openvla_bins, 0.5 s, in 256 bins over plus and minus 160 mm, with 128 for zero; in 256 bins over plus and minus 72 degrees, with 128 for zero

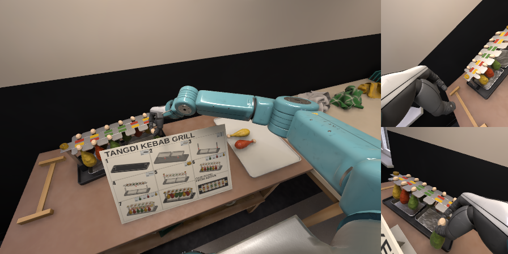R -149 15 607, -35 80 49, -57 -60 56, 9, tips 15 30 124, 15 61 126, 7 45 64. L -502 53 360, 0 70 72, 34 68 -66, 20, tips 15 -22 124, 15 -71 126, 6 -43 74. Base. Head -20 46. Camera 629, 0 -70 -71

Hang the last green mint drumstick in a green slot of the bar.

46 136 123 128 124 125 0 128 128 128 128 128 128 128 128 128 128 128 128 128 128 128 55 128 128 128 128 128 128 128 128 128 128 128 128 128 128
